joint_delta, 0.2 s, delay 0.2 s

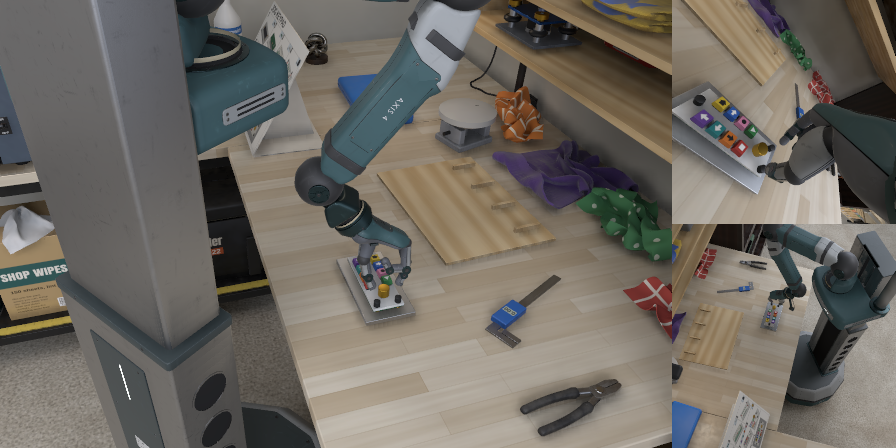R joints 51 83 133 -74 -16, 237 -214 72, -10 -13 -99, 78 -63 0, 20, tips 15 22 124, 15 72 125, 6 43 74. Torso joints 860. Base. Camera -430 -616 761, 64 49 -59, 62 -79 2

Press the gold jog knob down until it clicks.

R501500499500499493t500505500i500495500m500500499 B500500500
